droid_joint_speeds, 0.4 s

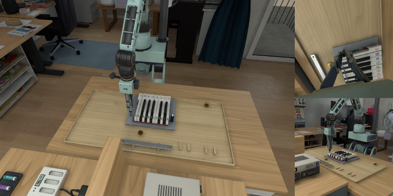R joints -15 34 -15 108 14 40 82, 499 24 99, 0 0 -100, -100 1 0, 16. Torso joints 320. Base. Camera 1160 209 779, -73 -10 -68, -15 99 0

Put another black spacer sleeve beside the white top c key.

[0.01, 0.05, 0.01, -0.01, 0.02, -0.04, -0.01, 1.00, 0.000, 0.000, 0.000, 0.000]
